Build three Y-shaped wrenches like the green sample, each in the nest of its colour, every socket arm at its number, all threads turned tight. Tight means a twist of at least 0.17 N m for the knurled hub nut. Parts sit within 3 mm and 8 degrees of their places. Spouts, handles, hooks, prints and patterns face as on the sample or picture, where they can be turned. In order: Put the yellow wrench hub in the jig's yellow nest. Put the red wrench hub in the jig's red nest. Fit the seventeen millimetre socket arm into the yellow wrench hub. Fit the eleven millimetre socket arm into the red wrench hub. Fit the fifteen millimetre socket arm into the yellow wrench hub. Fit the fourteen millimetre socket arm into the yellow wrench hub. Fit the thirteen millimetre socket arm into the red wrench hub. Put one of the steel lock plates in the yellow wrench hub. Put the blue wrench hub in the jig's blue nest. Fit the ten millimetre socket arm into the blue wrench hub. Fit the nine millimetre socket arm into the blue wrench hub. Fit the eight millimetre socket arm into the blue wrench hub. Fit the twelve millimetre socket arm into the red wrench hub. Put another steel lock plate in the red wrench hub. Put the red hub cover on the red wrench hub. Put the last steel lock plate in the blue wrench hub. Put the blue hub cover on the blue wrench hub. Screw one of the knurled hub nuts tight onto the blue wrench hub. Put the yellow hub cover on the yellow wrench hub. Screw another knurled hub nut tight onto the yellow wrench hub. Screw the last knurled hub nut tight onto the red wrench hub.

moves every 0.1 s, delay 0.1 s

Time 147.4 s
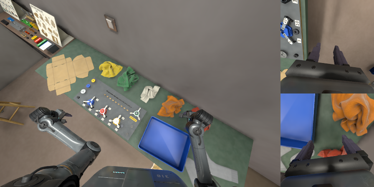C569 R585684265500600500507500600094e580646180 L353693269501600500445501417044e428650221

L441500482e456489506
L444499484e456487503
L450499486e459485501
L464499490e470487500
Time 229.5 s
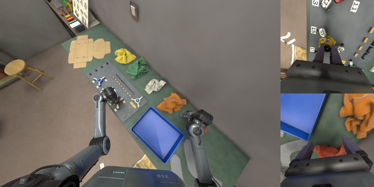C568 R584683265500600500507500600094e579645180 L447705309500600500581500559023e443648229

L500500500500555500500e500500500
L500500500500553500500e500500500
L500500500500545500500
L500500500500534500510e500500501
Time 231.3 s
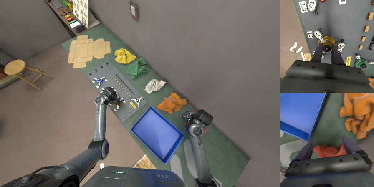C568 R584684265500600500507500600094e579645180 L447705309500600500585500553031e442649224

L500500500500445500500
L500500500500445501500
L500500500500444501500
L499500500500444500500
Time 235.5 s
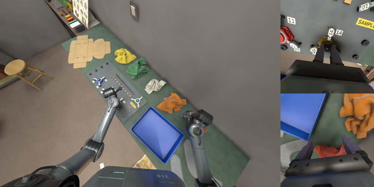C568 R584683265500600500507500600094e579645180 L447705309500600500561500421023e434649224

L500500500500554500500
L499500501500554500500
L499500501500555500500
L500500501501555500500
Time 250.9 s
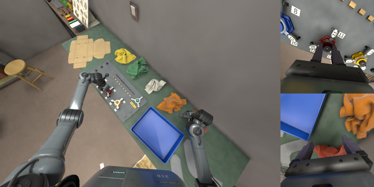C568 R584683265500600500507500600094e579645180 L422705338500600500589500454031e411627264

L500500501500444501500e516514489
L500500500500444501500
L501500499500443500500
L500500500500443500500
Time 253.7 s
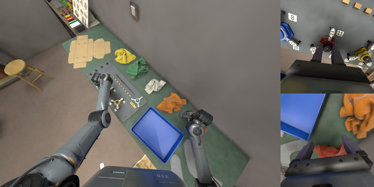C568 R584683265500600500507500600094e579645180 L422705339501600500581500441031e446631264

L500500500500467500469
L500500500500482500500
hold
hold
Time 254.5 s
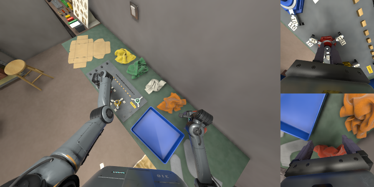C568 R584683265500600500507500600094e579645180 L422705338500600500599500490023e449627267

hold
L500500500500517500500
L500500500500535500500
L500500500500546500500
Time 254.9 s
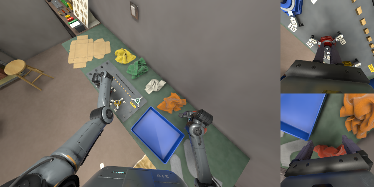C568 R584683265500600500507500600094e579645180 L422705338500600500598500479023e448628267

L500500501500552500500e487513486
L500500501500554500500
L500500500500555500500
L500500500500556500500
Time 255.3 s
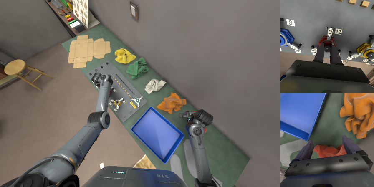C568 R584684265500600500507500600094e579645180 L422705338500600500556500417023e443633261

L500500500500556500500
L500500500500555500500
L500500500500555500500
L500500500500555500500
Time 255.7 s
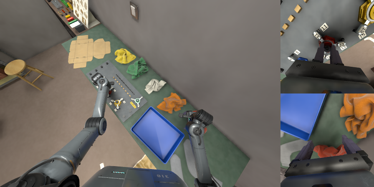C568 R584684265500600500507500600094e579645180 L422705338500600500473500404023e438638254

L500500500500555500500
L500500500500555500500
L500500500500555500500
L500500500500555500500
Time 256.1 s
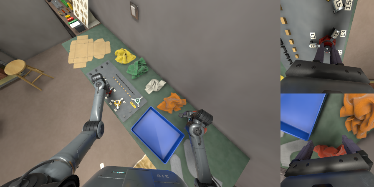C568 R584684265500600500507500600094e579645180 L422705338500600500405500468023e433641249

L500500500500555500500
L500500501500555500500
L500500501500555500500
L500500500500555500500
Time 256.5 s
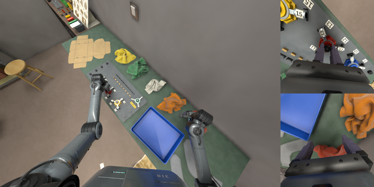C568 R584684265500600500507500600094e579645180 L422705338500600500409500541023e431641249

L500500500501556500500
L500500501500556500500
L500500501500555500500
L500500501500555500500
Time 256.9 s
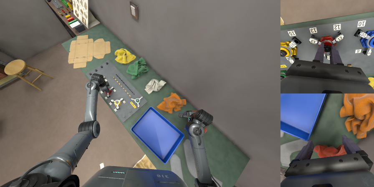C568 R584684265500600500507500600094e579645180 L422705338500600500472500596023e428640251

L500500501501555500500
L500500501500555500500
L500500501500555500500
L500500501500555500500
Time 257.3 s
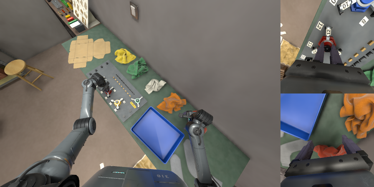C568 R584684265500600500507500600094e579645180 L422705338500600500554500584023e423637255

L500500501500555500500e484488511
L500500501500555500500
L500500501500555500500
L500500501500556500500
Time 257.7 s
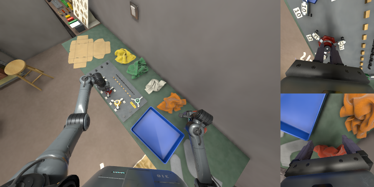C568 R584684265500600500507500600094e579645180 L422706338500600500599500515023e415631260

L500500501500554500500e488490507
L500500501500544500500
L501500501500533500510
L500500500500518500508
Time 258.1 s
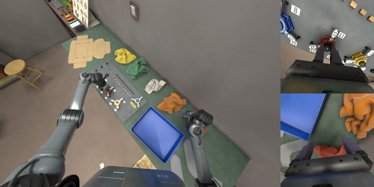C568 R584683265500600500507500600094e579645180 L422705338500600500576500435023e409625265

hold
hold
hold
hold
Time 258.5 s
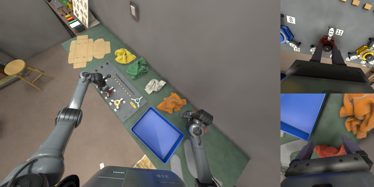C568 R584683265500600500507500600094e579645180 L422705338500600500569500428033e409625265

hold
hold
L500500500500483500500
L500500501500465500500
L501500500500454500500e511511492
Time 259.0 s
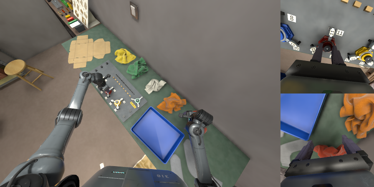C568 R584683265500600500507500600094e579645180 L422705338500600500577500436031e409625265

L501500500501447500500
L500501499500444500500
L499500500500443500500e516514489
L500499501500443500500
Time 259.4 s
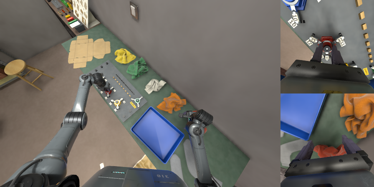C568 R584683265500600500507500600094e579645180 L422706338500600500600500509031e414630261

L501501499500444500500
L500501500500444501500
L500500500500444501500
L500500500500444500500
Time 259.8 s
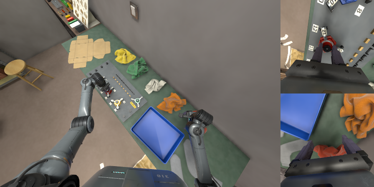C568 R584683265500600500507500600094e579645180 L422705338500600500557500582031e422636256

L500500500500443500500
L500500500500444501500
L500500500500444501500
L500500500501444500500
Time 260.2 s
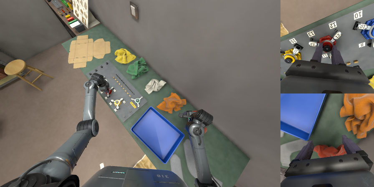C568 R584683265500600500507500600094e579645180 L422705338500600500473500596031e427640251

L500500501501444500500
L500500500500444500500
L500500500500444501500
L500500500500444501500
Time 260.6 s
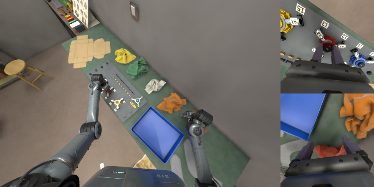C568 R584683265500600500507500600094e579645180 L422705338501600500409500541031e431641249

L500500500500444500500
L500500501500443500500
L500500501500443500500
L500500500500444500500e509494510
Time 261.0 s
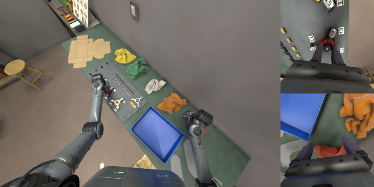C568 R584683265500600500507500600094e579645180 L422706338500600500410500456031e434641250

L500500500500444500500
L500499501500444500500
L499500500500444500500
L500500500500443500500
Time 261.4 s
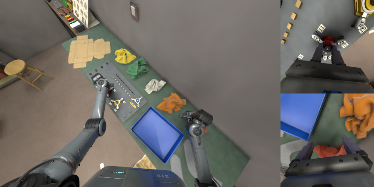C568 R584684265500600500507500600094e579645180 L422706339500600500487500401031e439637256

L501500500500443500500
L500500500499444500500
L499500500499444500500
L500499500500444501500
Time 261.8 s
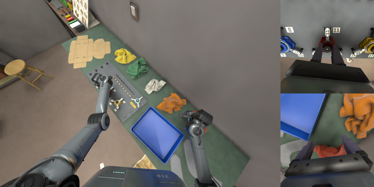C568 R584684265500600500507500600094e579645180 L422706338500600500560500420031e444633262

L500500500500446501500
L500500500500455500500e507491509
L500500500500467500469
L499500499499482500500
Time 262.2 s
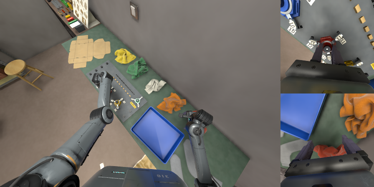C568 R584684265500600500507500600094e579645180 L422706339500600501599500487031e449627267

hold
hold
hold
hold
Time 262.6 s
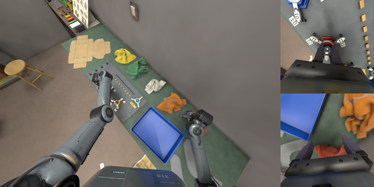C568 R584684265500600500507500600094e579645180 L422706338500600500600500503023e449626268

hold
hold
L500500500500516500500
L500500500500534500500
L500500500501545500500
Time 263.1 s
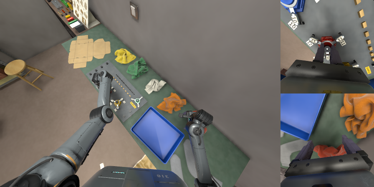C568 R584684265500600500507500600094e579645180 L422706338500600500599500486023e449627268

L500500500501551500500e489514486
L500500501500554500500
L500500501500554500500
L500500500500555500500
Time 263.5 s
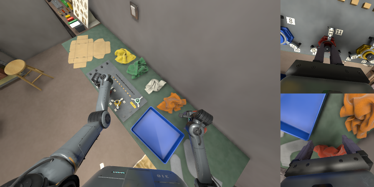C568 R584684265500600500507500600094e579645180 L422706338500600500559500420023e444632263

L500500500500555500500
L500500500500554500500
L500500501500554500500
L500500501500554500500
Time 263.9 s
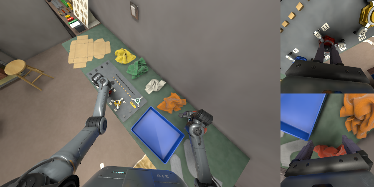C568 R584684265500600500507500600094e579645180 L422706338500600500469500405023e438638255

L500500500500554500500
L500500500500554500500
L500500500500555500500
L500500501500555499500
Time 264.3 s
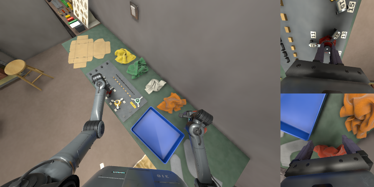C568 R584684265500600500507500600094e579645180 L422706338499600500408500461023e434641250

L500500501500554500500
L500500500500554500500
L500500500500554500500
L500500501500554500500
